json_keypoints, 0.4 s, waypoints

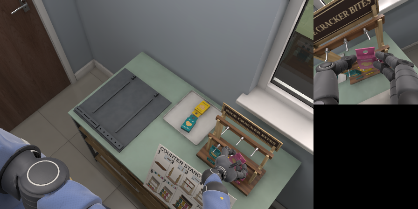R 631 -673 280, 74 -19 -65, -51 -78 -36, 48, tips 0 -36 176, 15 35 178, -15 33 178. Base. Camera 18 -694 1620, 43 31 -85, 52 -85 -4
{"arm": {"points": [542.8, -650.2, 358.1, 648.8, -646.4, 292.5, 614.1, -699.3, 268.4], "thumb": [0.0, -36.3, 176.1], "index": [15.2, 35.3, 178.0], "middle": [-15.2, 32.6, 177.9]}, "base": [0.0, 0.0, 0.000]}

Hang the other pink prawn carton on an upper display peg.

{"arm": {"points": [544.6, -683.1, 359.1, 645.4, -681.6, 288.9, 626.5, -730.3, 280.7], "thumb": [0.0, -28.2, 174.3], "index": [15.2, 27.9, 176.2], "middle": [-15.2, 27.4, 176.0]}, "base": [0.2, 0.5, 0.000]}
